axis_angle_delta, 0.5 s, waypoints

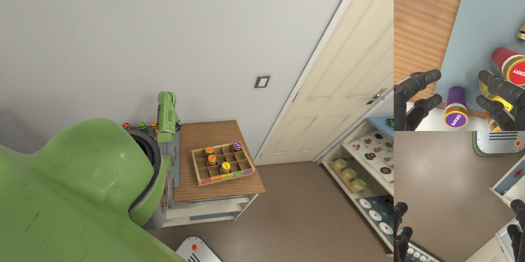R 377 -370 1066, 0 0 -100, 0 100 0, 126, tips 18 -74 147, 18 74 147, -18 74 147, -18 -74 147. L 460 603 992, 4 9 -99, -90 44 0, 46, tips 19 31 147, 18 -31 147, -18 -31 147, -18 31 146. Base. Head 42 47. Camera 92 52 1668, 51 46 -73, 67 -74 0

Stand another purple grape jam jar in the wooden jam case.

right position: 0.1 0.1 0.0; rotation: 0.33 0.94 -0.07 0.1
left position: 0.1 0.1 -0.2; rotation: 0.02 0.02 -1.00 0.5; gripper: 4.7; thumb: 0.0 0.0 0.0; index: 0.0 0.0 0.0; middle: 0.0 0.0 0.0; ring: 0.0 0.0 0.0
base: -6.7 11.3 -9.9
head: -0.1 0.0
